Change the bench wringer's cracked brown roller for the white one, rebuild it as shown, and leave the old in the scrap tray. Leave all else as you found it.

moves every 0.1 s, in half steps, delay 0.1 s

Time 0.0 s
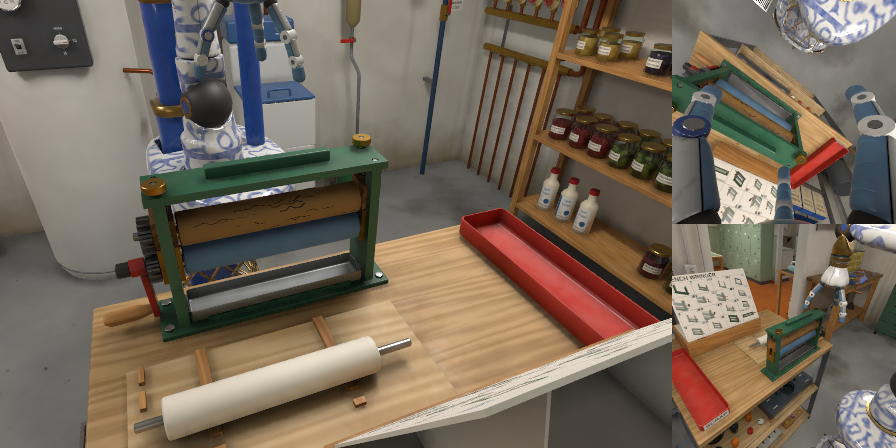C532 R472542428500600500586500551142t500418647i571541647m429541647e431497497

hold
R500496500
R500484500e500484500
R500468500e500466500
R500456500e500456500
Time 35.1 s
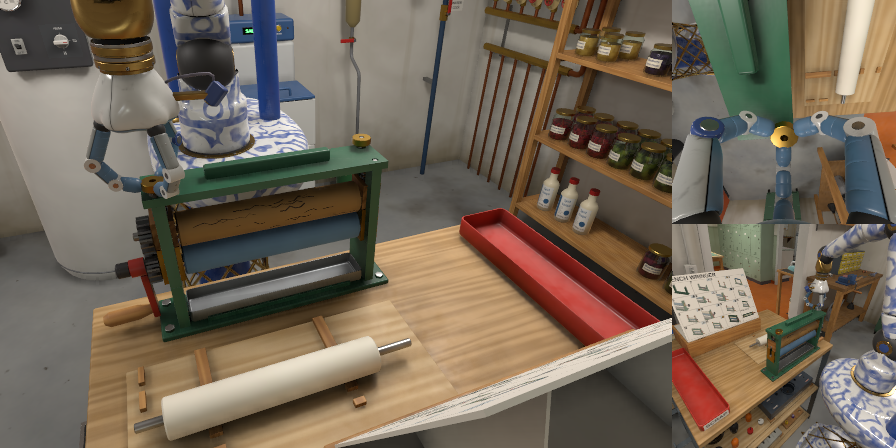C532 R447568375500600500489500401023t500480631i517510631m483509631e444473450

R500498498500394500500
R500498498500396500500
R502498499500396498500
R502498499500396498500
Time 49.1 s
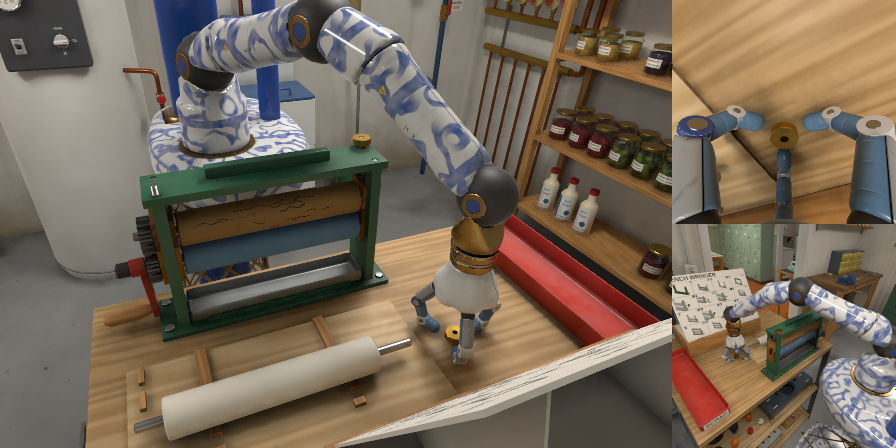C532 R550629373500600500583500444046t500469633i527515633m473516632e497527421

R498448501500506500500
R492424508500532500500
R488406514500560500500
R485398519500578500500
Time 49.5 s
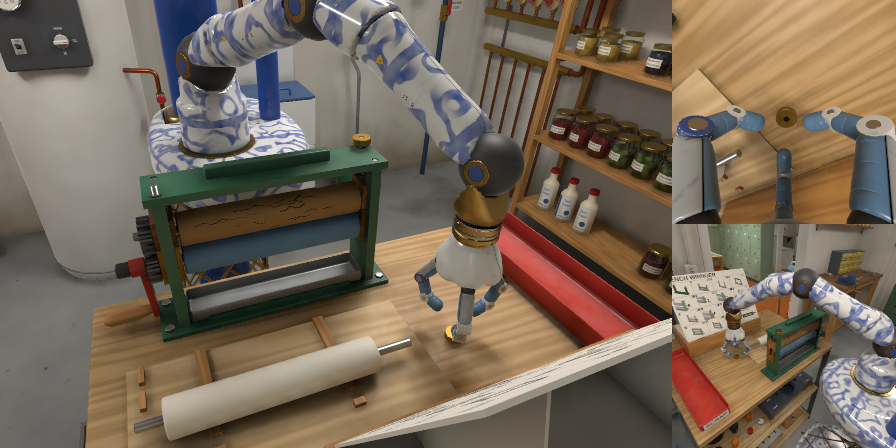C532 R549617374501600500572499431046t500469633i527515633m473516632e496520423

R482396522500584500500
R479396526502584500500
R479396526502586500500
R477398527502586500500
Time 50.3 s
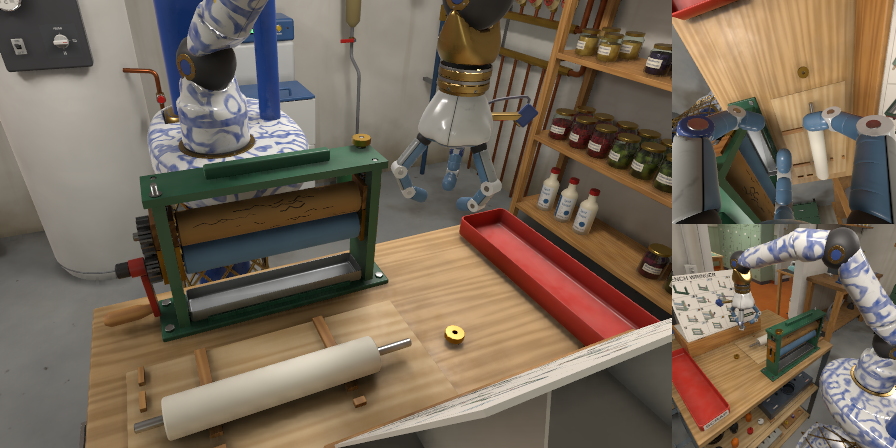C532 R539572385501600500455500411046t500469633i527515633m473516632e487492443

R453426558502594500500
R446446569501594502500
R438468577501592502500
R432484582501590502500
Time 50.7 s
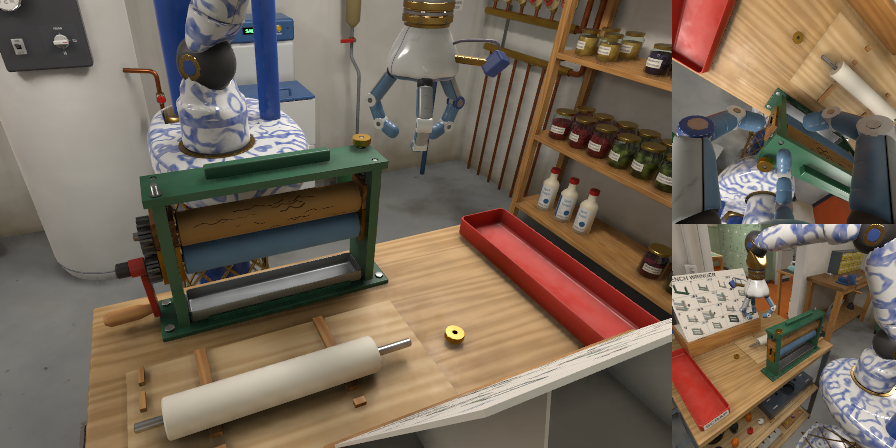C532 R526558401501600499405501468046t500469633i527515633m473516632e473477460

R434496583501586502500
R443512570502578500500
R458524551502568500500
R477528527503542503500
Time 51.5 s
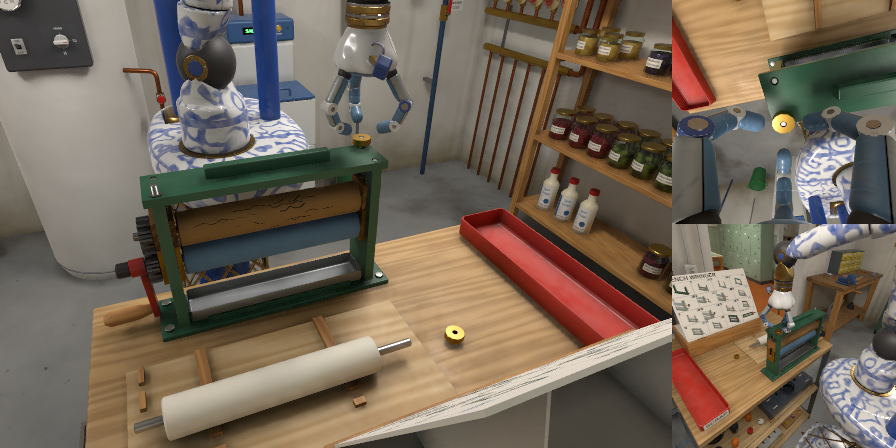C532 R513563417500600500406500533046t500469633i527515633m473516632e457471469

hold
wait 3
R502514500t500504500i495498500m504498500
R502528500
R502530500i495498500m504498500
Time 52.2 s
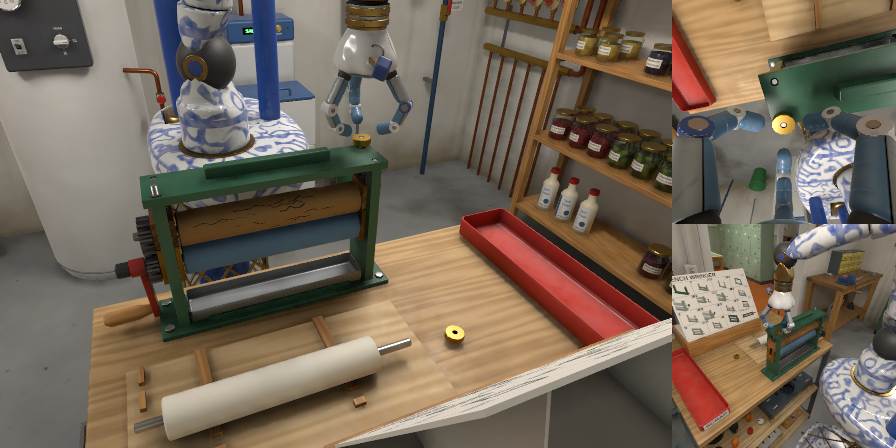C532 R513565417500600500406500533042t500471633i525514633m475515632e459471468

R500524502t500506500i496497500m504497500
Ri496497500m504497500
R500504500i496497500m504497500
Rt500503500i495497500m504498500
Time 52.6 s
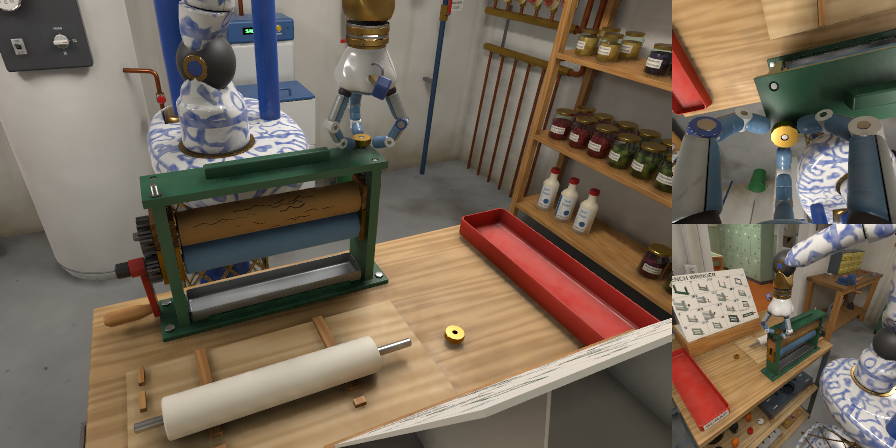C532 R513569417500600500406500533030t500477633i520511633m479512632e460472468

Rt500503500i500500499m504498500
Rt500503500i501500500m504498501
R500500500t500499499i498499499m501500499
R500500500500500502500t500504497i490494495m507496495
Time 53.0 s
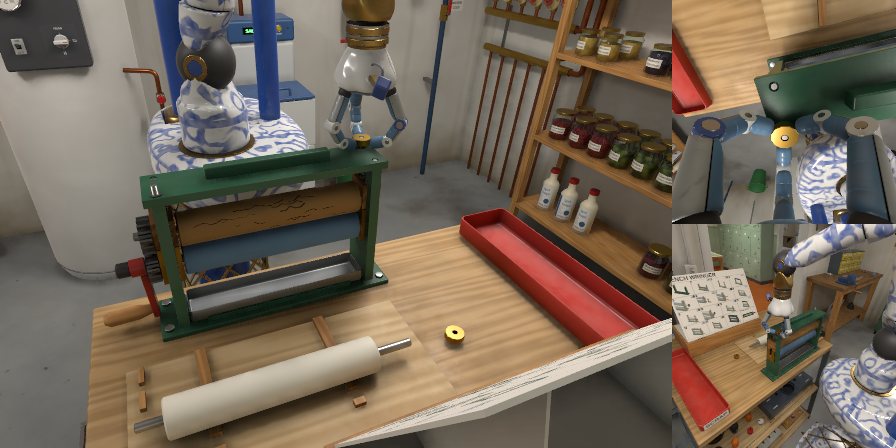C532 R513569417500600500406500533026t500479633i520511633m482510633e460472468

Rt500508494i485492491m512493491
hold
R500498500t500509495i485492490m513493491
Rt500510495i484491489m515492490
Rt500510494i483490488m516492489
R500498500500498500500
R500498500500486500500t500511494
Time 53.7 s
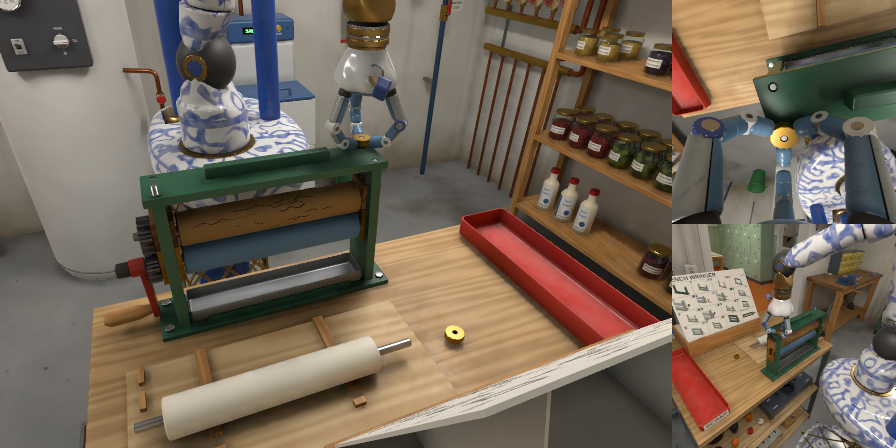C532 R513570417500600500406500533023t500480632i517510632m483509632e461472468

R502498500500470500500
R502498500500450500500
R500498500500430500500
R500498500500412498500
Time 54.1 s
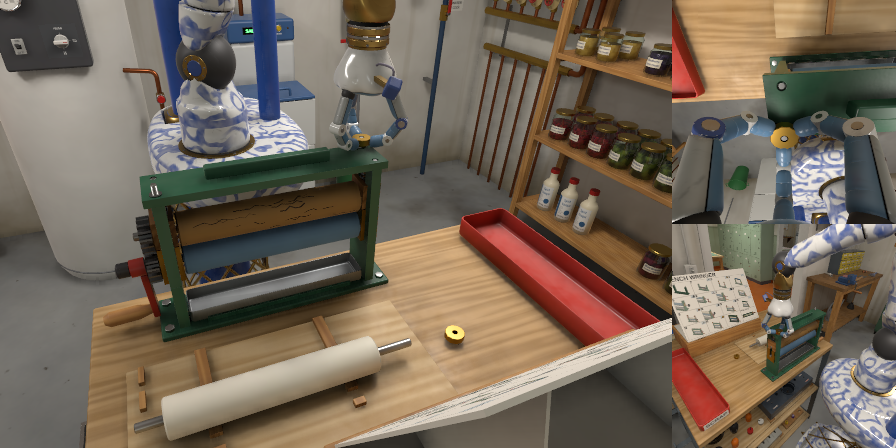C532 R513570417499600500401499511023t500481632i517510632m483509632e460472468

R500498500500400500500
R500498500500396500500
R500498500500396500500
R500498500500396500500
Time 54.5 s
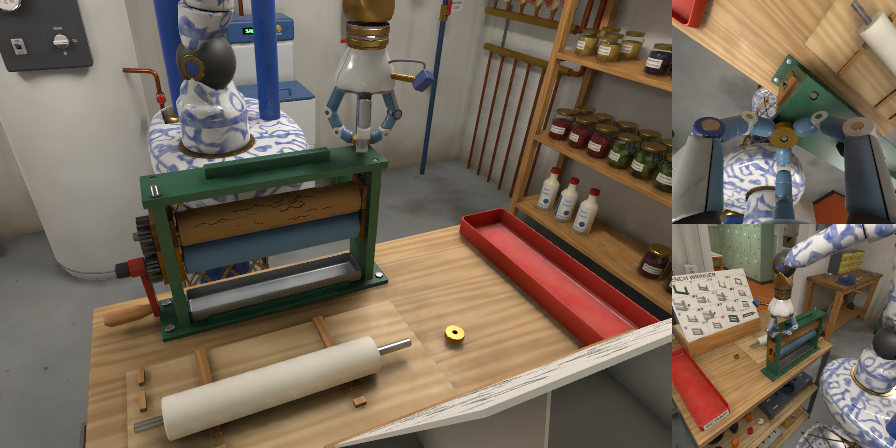C532 R513570417500600500418500443023t500481632i517510632m483509632e459471467

R502498500502394500500
R502498500502394500500
R500498500500396500500i484489488m517491488
R500498500500396500500
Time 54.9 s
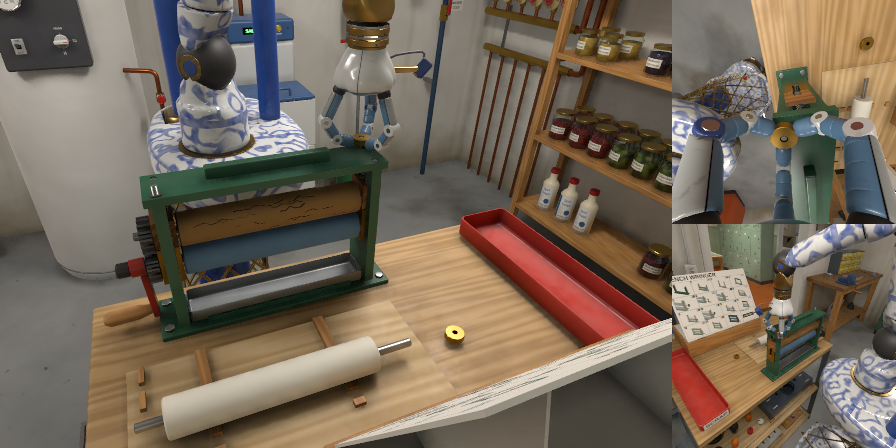C532 R513570417500600500483500401023t500481632i517510632m483509632e459471466

R502498500500396500500
R502498500500396500500
R500498500500396500500
R500498500500394500500
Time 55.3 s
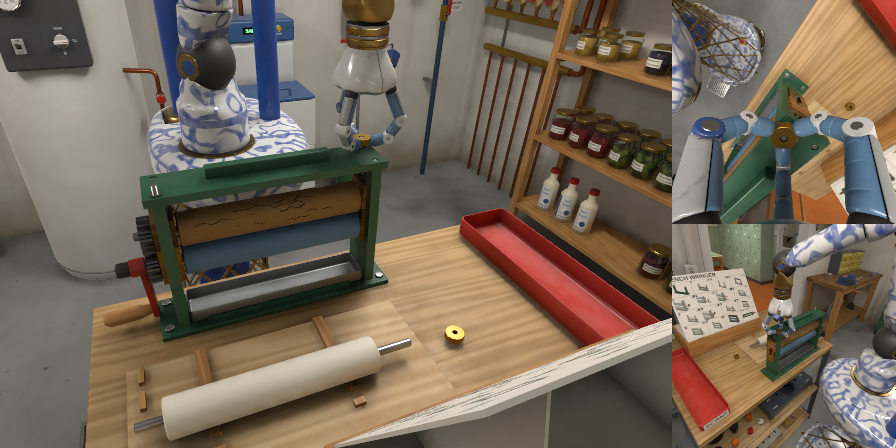C532 R513569417500600500558500418023t500480632i517510632m483509632e458471465

R500498500500394500500
R502498500500396500500
R502498500500396500500
R500498500500396500500
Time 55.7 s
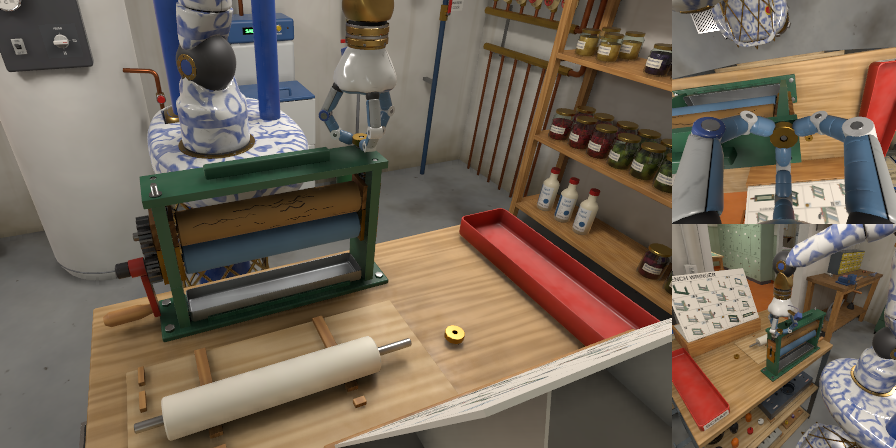C532 R513569417500600500599500484023t500480632i517509632m483509632e457471465

R500498500500396502500
R500498500500396502500
R500498500500396500500
R500498500500394500500
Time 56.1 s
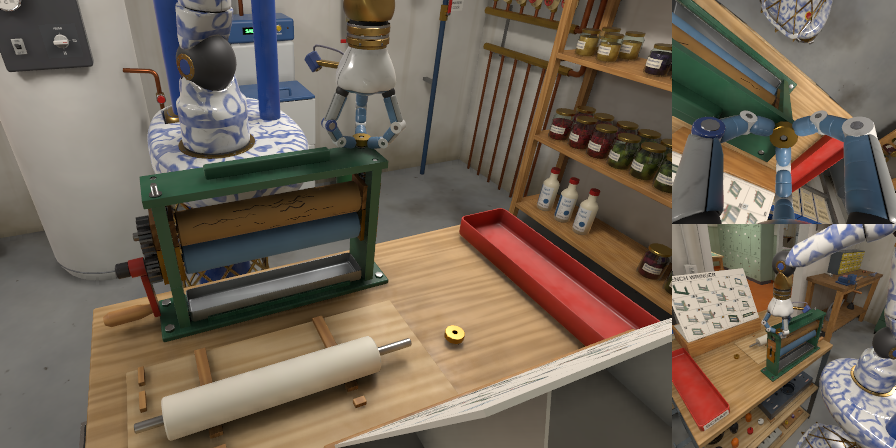C532 R513569417500600500575500566023t500480632i517509632m483509632e456471464

R500498500500394500500
R500498500500396500500e503500503
R500498500500396500500
R500498500500396500500
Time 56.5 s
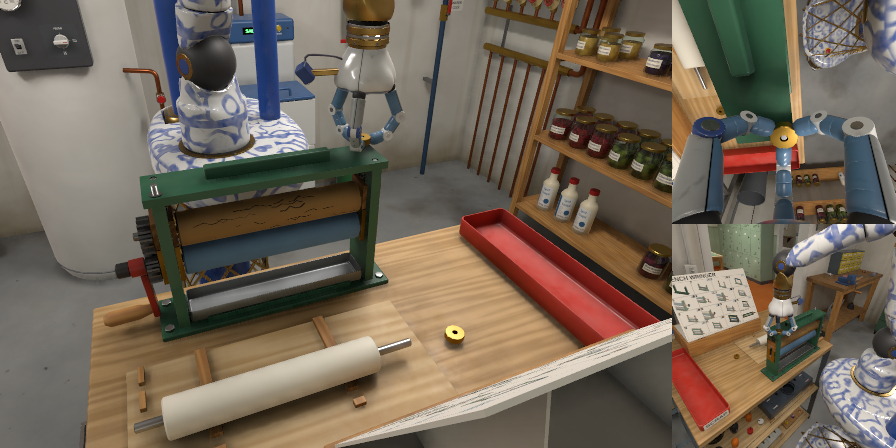C532 R513569417500600500515500599023t500480632i517509632m483509632e456471464

R500498500502398500500
R500498500502414500500
R500498498500436500500
R500498500500466500500
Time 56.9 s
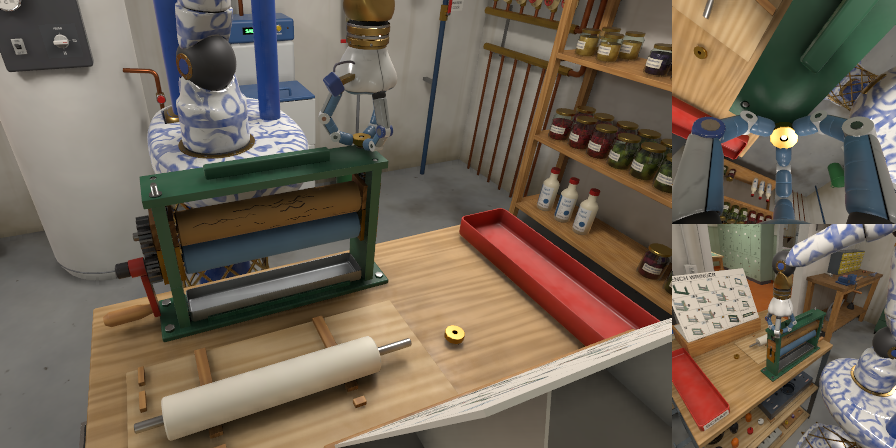C532 R513569417500600500445499583023t500480632i517509632m483509632e456471463

R500498500500490500500
hold
hold
Rt500506497i491495495m509496495
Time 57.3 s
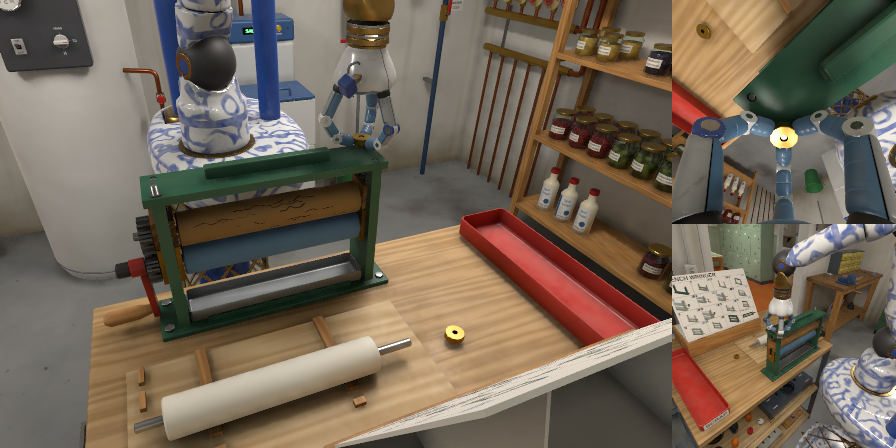C532 R513569417500600500433500574023t500480632i517509632m483509632e456471463

R500498498500506500500t500501500i499500500m501500500
R500498498500524500500t500499500i501500500m499500500
R500500500500546500500t500498499i501500499m499500499
R500500500500572500500t500498499i501500499m499500499
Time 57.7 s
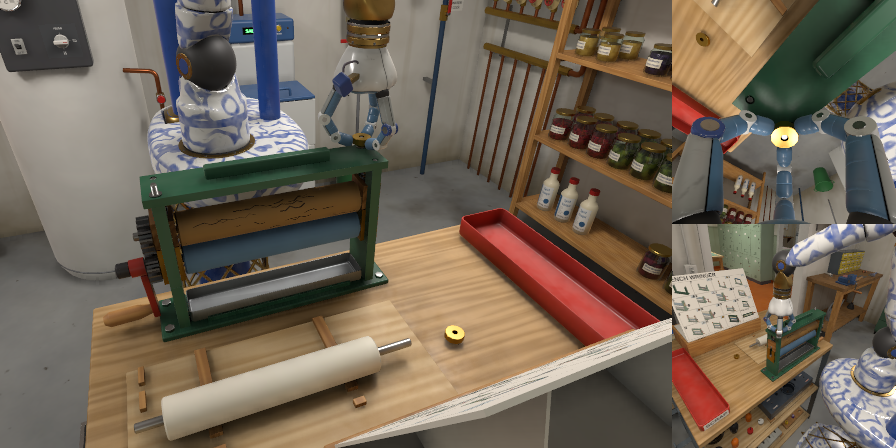C532 R513569417500600500447500585027t500479632i519510633m482511632e456471463

R500500500500594500500t500497499i501501499m498500499
R500500500500602500500t500495501i503503500m496501500
R500500500500604500500t500497501i503503500
R500500500500604500500m498502501
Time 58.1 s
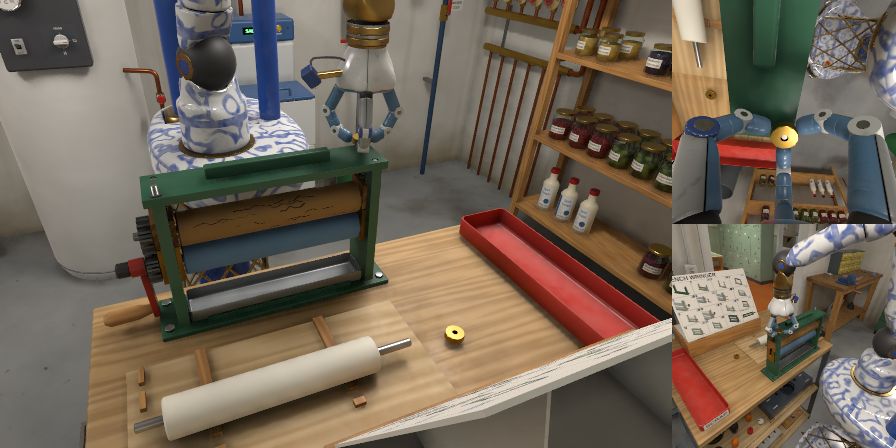C532 R513569417500600500519500598034t500474632i522512632m478512632e456471464

R500498500500604500500i501501500
R500498500500604500500
R500500500500604500500
R500500500500604500500
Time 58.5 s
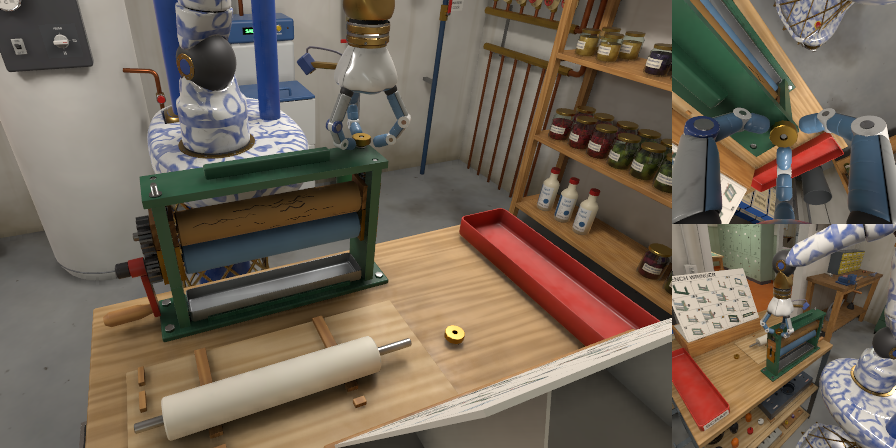C532 R513569417500600500577500564036t500474633i523513632m478513633e457471464

R500500500500604500500
R500500500500604500500
R500500500500604500500
R500500500500604500500
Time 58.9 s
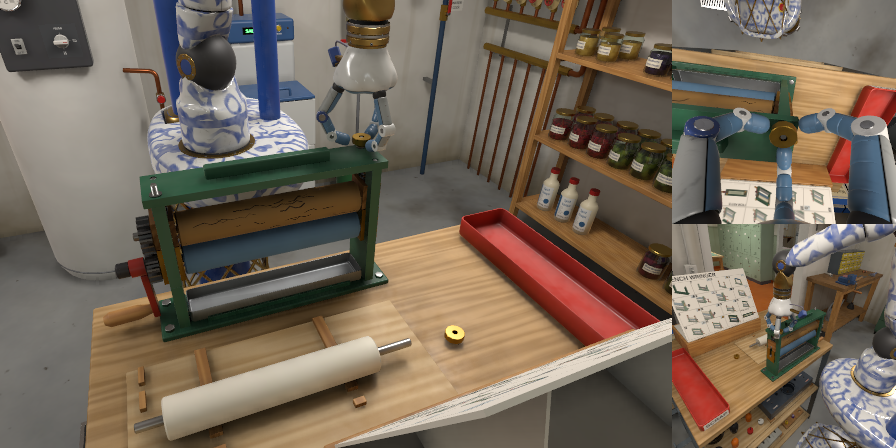C532 R513569417500600500600500490036t500474633i523513632m478513633e457471464

R500498500500604500500
R500498500500604500500
R500500500500604500500e506500510
R500500500500604500500
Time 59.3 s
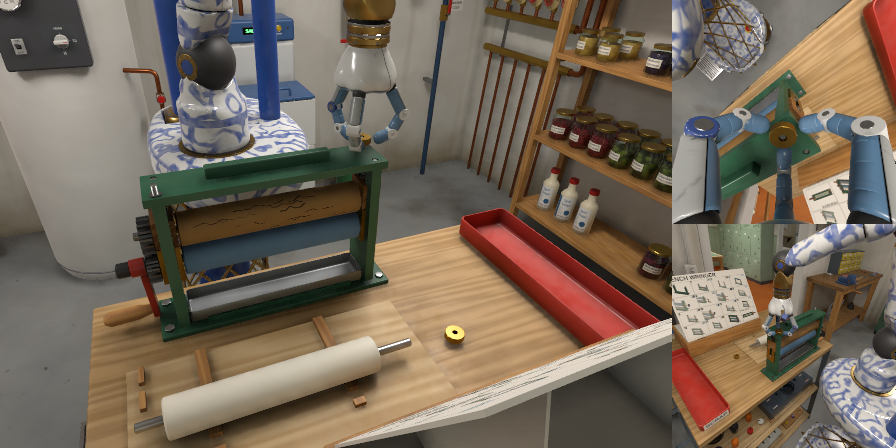C532 R513569417500600500563500422036t500474633i523513632m478513633e458471465

R500500500500604500500
R498500500500604500500
R498500500500604500500
R500498502498604500500
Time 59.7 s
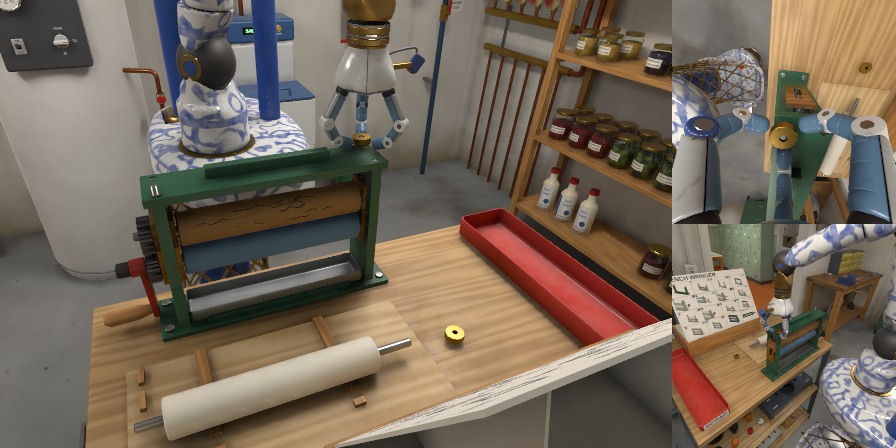C532 R513569417500600500489500401036t500474633i523513632m478513633e459471466

R500498500498604500500
R500500500500604500500
R500500500500604500500
R500500500500604500500
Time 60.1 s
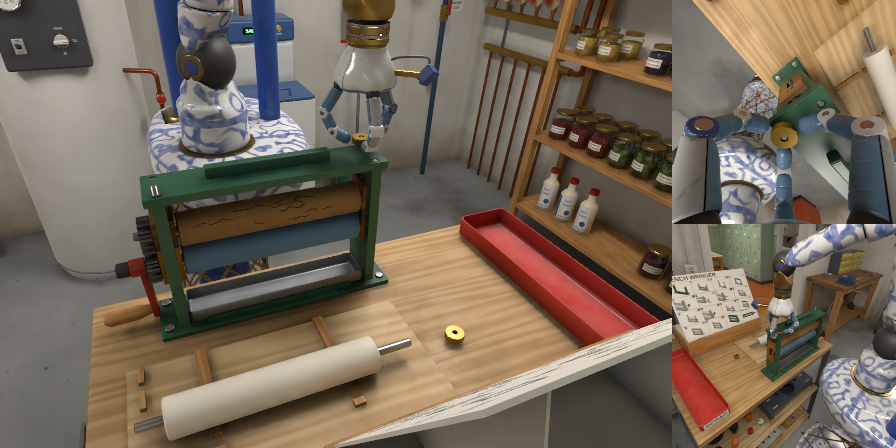C532 R513569417500600500416500446036t500474633i523513632m478513633e459471467

R500500500500600500500
R500500500500584500500
R500500500500564500500
R500498500500536500500
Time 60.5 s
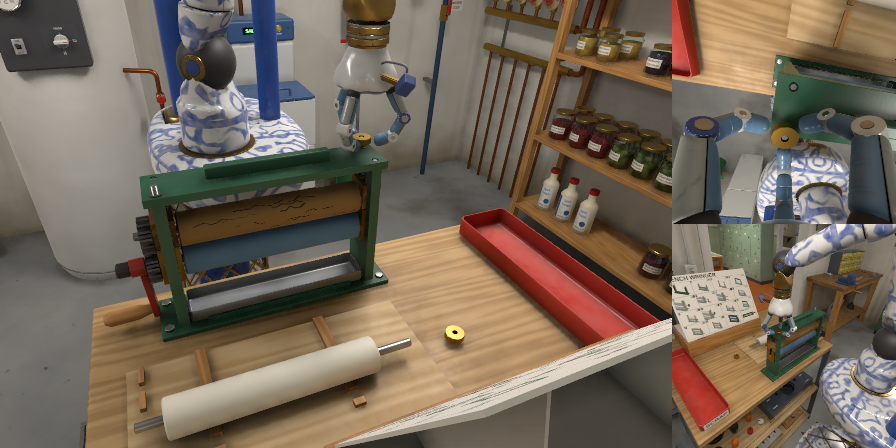C532 R513569417500600500400500506036t500474633i523513632m478513633e460471467

hold
R500500500
hold
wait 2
Rt500505500i496498500m504497500
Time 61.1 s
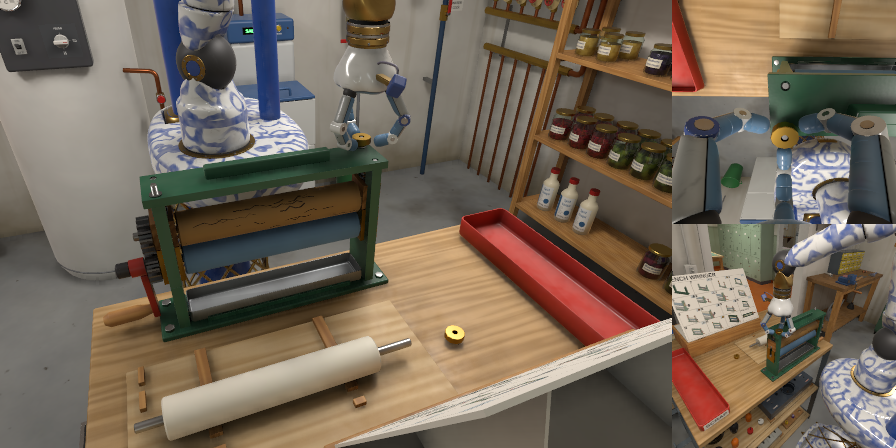C532 R513569417500600500401500511036t500474633i523513632m478513633e460471467

R500500500500498500500
R500500500500488500500t500505500i496498500m504497500
R500500500500474500500t500503500i496498500m501500500
R500498500500452500500t500499500i500499500
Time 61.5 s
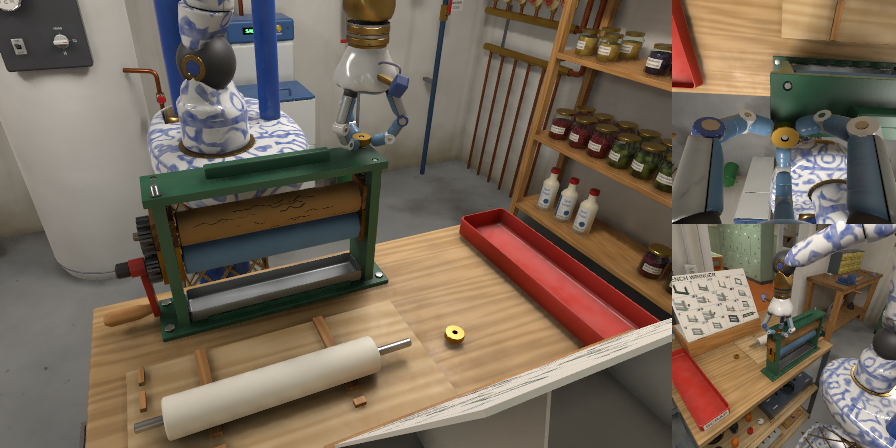C532 R513569417500600500400500501027t500479633i519512633m481511633e460471467

R500498500500430500500t500502497i494496496m507496495
R500500500500412500500t500507495i489493492m513493491
R500500500500402500500t500512492i483490487m518490487
R500498500500396500500t500511494i484490489m517491489
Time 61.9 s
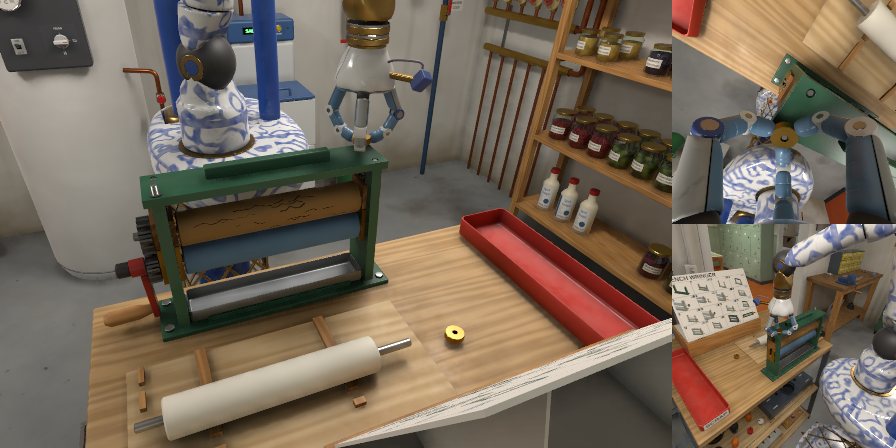C532 R513569417500600500413500450024t500480631i517511631m482509631e459471467

R500498500500396500500
R500498500500396500500
R500498500500396500500t500510494m517492489
R500498500500396500500
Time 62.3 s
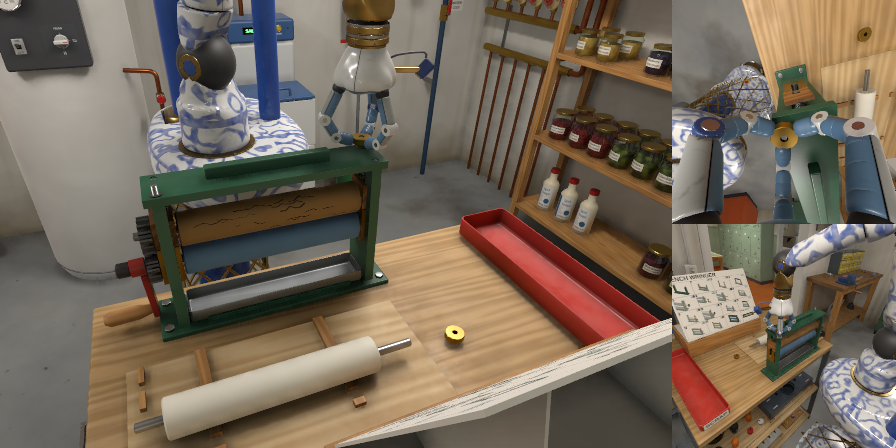C532 R513569417500600500474500403023t500481631i517510631m483509631e458471466

R500498500500396500500
R502498500502396500500
R502498500502396500500
R502498500500396500500e503500503
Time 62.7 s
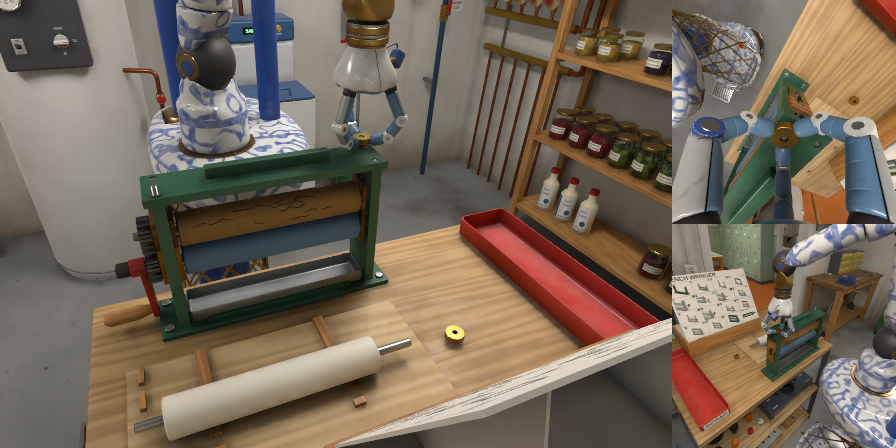C532 R513569417500600500550500413023t500481631i517510631m483509631e458471465

R500498500500396500500
R502498500500396500500
R502498500500396500500
R500498500500396500500
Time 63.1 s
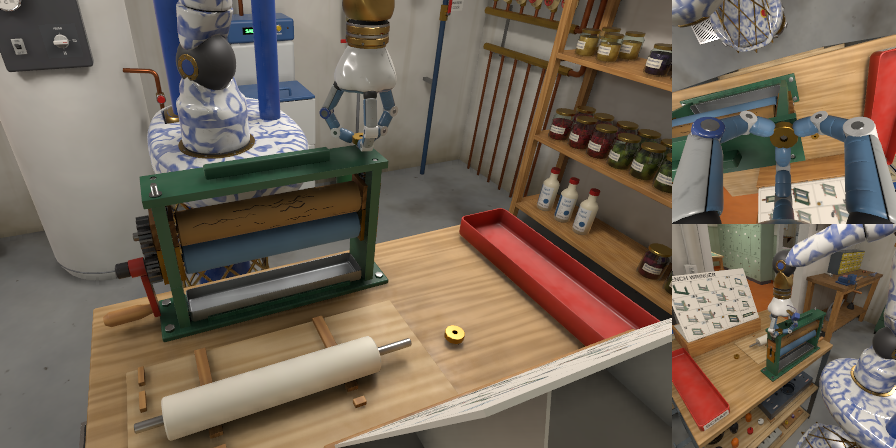C532 R513569417500600500597500474023t500480631i517510631m483509631e458471465

R500498500500394500500
R502498500500396500500
R502498500500396500500
R500498500500396500500
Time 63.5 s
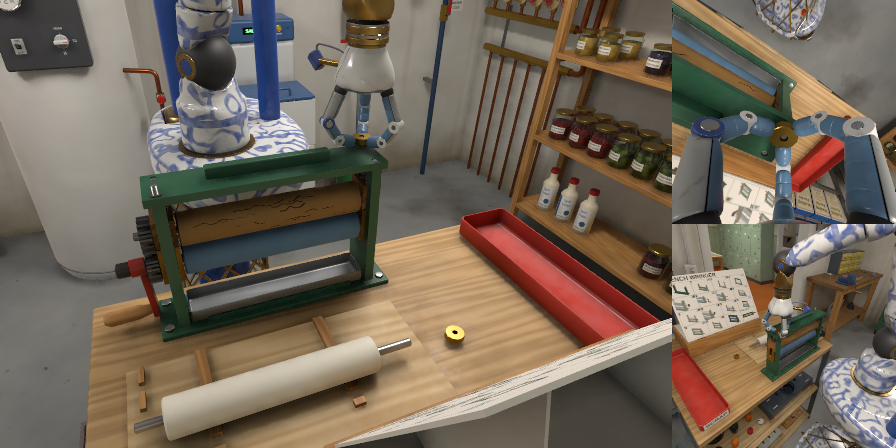C532 R513569417500600500581500559023t500480631i517509631m483509631e457471464

R500498500500396500500
R500498500500396500500
R500498500500396500500
R500498500500394500500
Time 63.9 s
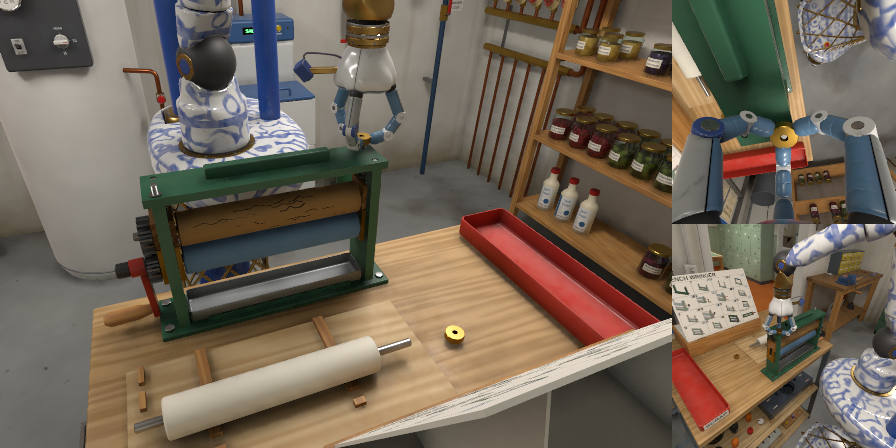C532 R513569417500600500515500599023t500480631i517510632m483509631e456471464

R500498500500398500500
R500498500500416500500
R500498500500436500500
R500498500500466500500
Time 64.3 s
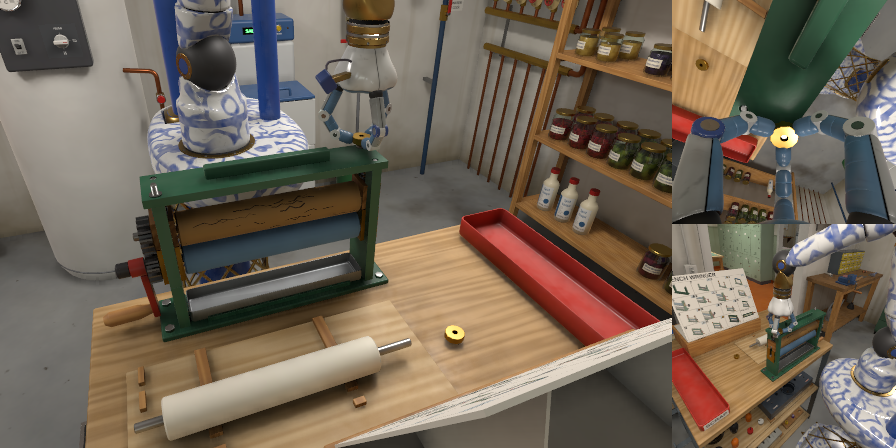C532 R513569417500600500453500588023t500480631i517510632m483509631e456471463

R500498500500488500500
Rt500507496i489494493m512495493
Rt500506496i490494493m511495493
R500498500500502500500t500505497i492496495m509496495
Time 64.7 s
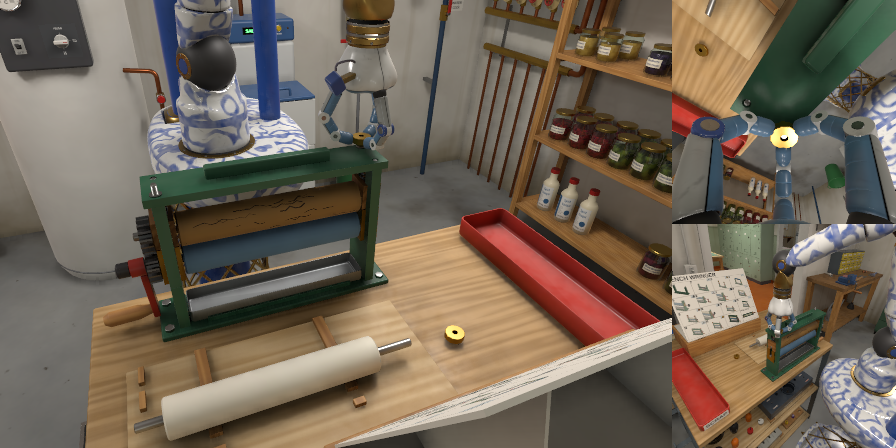C532 R513569417500600500448500586023t500480631i518510632m483509632e456471463

Rt500502499i497498498m503498498
R500498500500506500500t500499500i499500500m500499500
R500498500500524500500i500501500m499500500
R500500500500546500500t500498500i501501500m499501500
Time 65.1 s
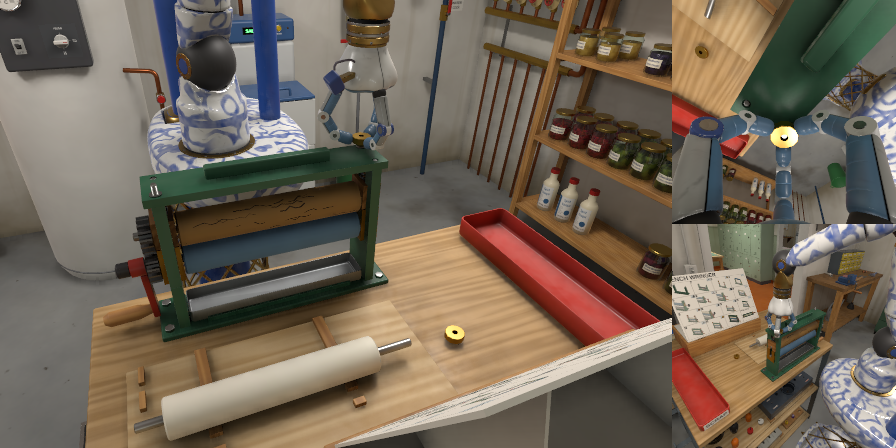C532 R513569417500600500456500590026t500479632i519510633m482510632e456471463

R500500500500574500500t500498499i501501499m498501499
R500500500500598500500t500496499i502502499m497501499
R500500500500608500500t500497500i502502499
R500500500500608500500t500499500i502501500m498501500
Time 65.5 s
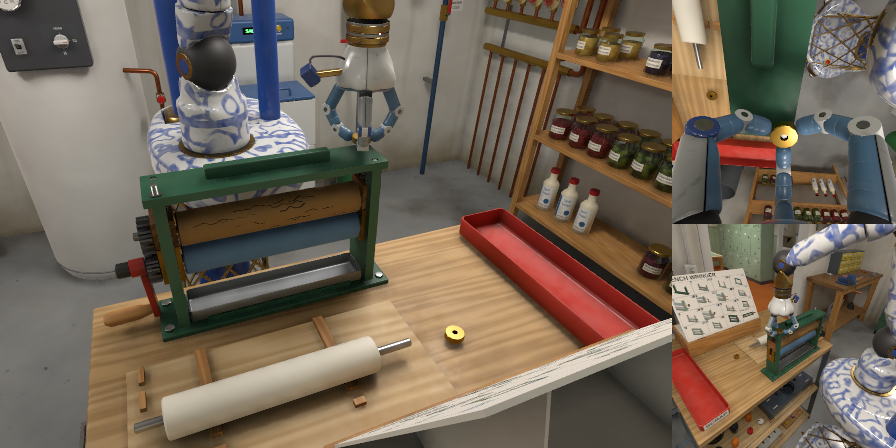C532 R513569417500600500521500598032t500475631i521512632m479511631e456471463

R500500500500608500500t500500501m499501501
R500500500500608500500t500500501i501500501m499501501
R500500500500608500500t500499501m499501501
R498500500500608500500i500501501e508502508
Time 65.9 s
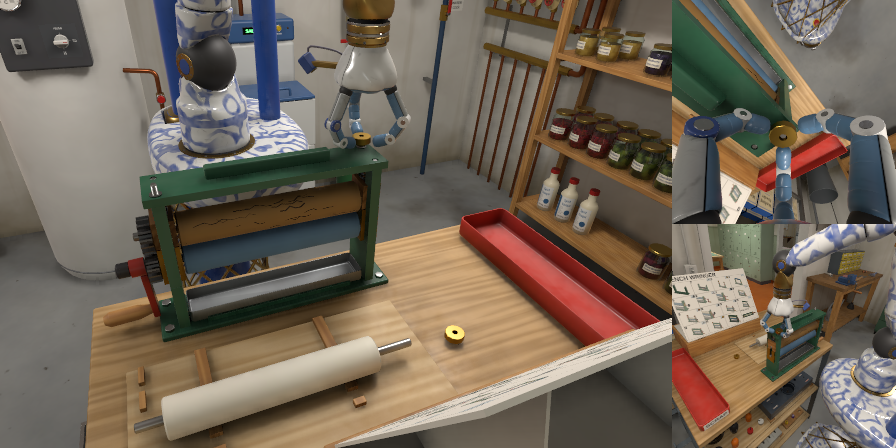C532 R513569417500600500580500560034t500475632i522512632m478512632e456471464

R500498500500608500500
R502498500500608500500m500501500
R500500500500610500500
R498500500500608500500
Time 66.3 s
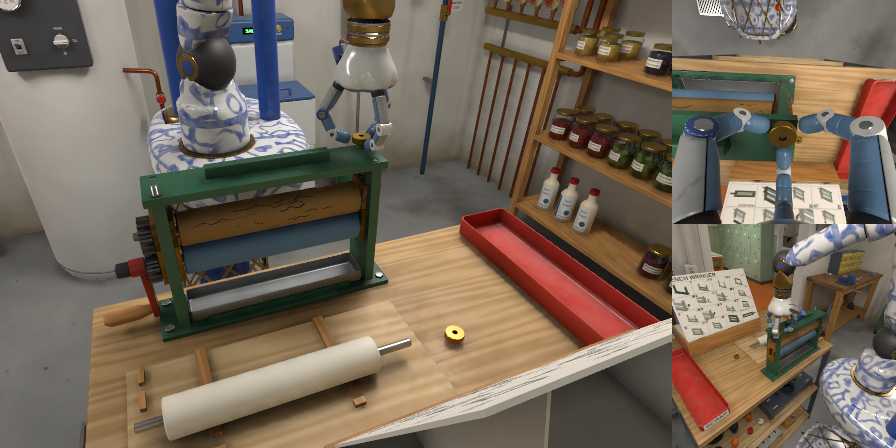C532 R514569417500600500598500482035t500474632i522513633m478513633e457471465

R498500500500608500500
R500500500500608500500
R500500500500608500500
R500498500500608500500
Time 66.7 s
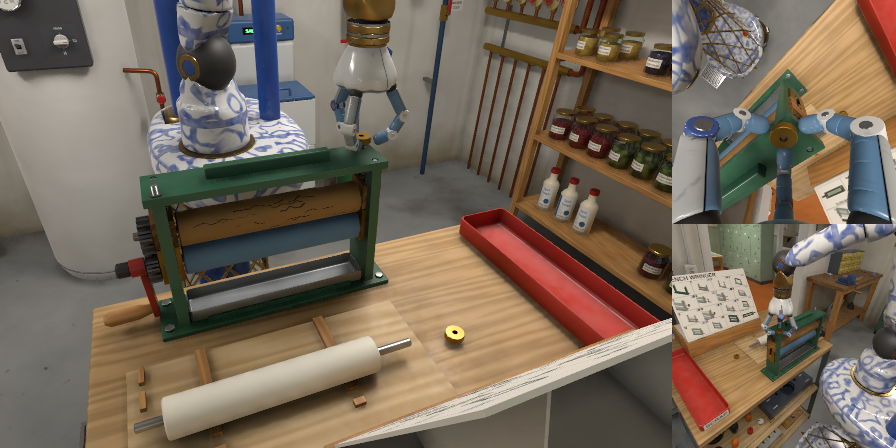C532 R513569417500600500545500411036t500474632i522513633m478513633e458471466

R500498500500610500500
R500500500500610500500
R500500500500608500500
R500500500498608500500
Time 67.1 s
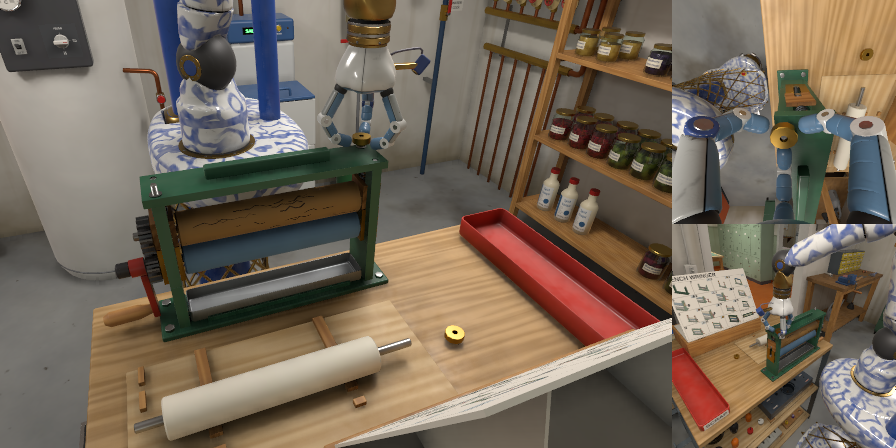C532 R513569417500600500474500403036t500474632i522513633m478513633e459471466

R500500500498608500500
R498498500500608500500
R500498500500608500500
R500500500500606500500
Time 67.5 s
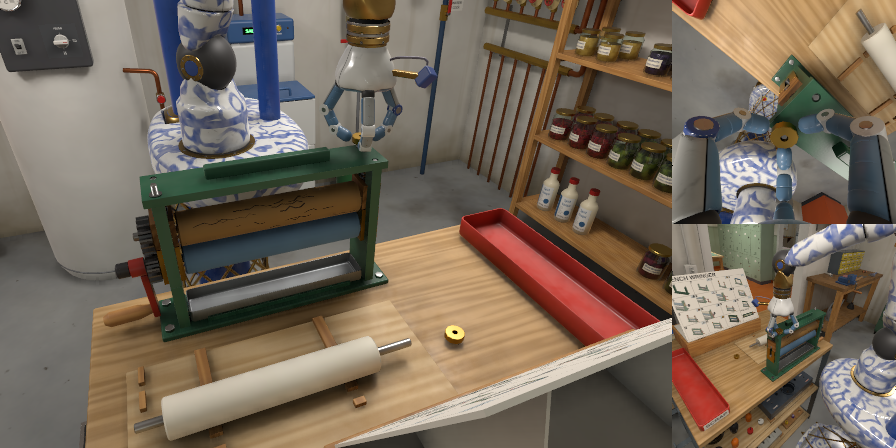C532 R513569417500600500407500462036t500474632i522513633m478513633e459471467

R500500502500586500500
R500500500500564500500
R500500500500536500500
hold
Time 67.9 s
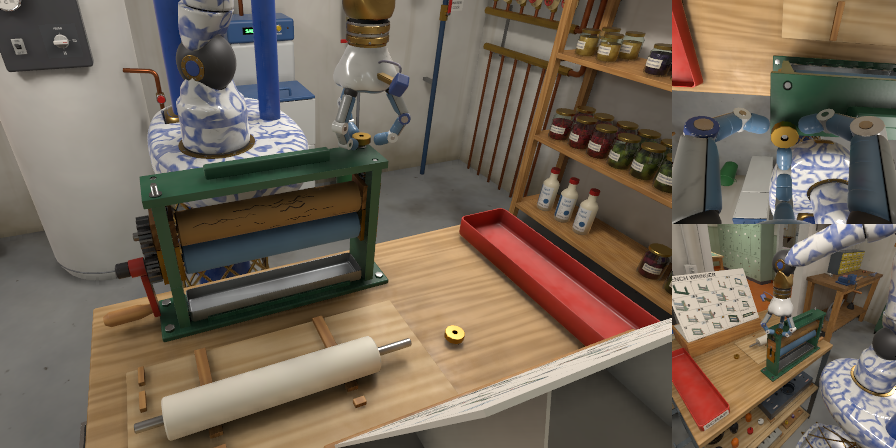C532 R513569417500600500401500511036t500474632i522513633m478513633e459471467

hold
Rt500503500i498498500m502498500
R500498500500496500500t500505500i496497500m504497500
R500498500500488500500i496497500m504497500
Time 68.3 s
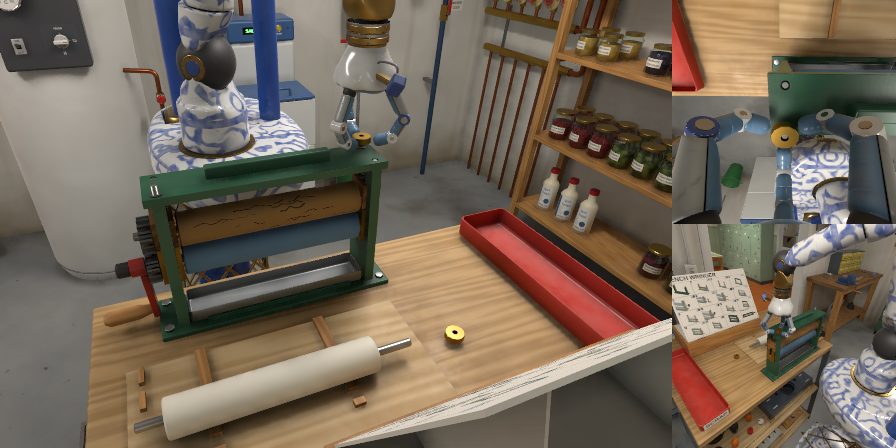C532 R513569417500600500401500511033t500476632i521512633m479512633e459471467

R500500500500474500500t500503500i495497500m504498500
R500500500500452500500t500503501i499500500m505498500e503500505
R500500500500430500500t500498500i499499499m501500499
R500500500500412500500t500503497i493495495m507497495
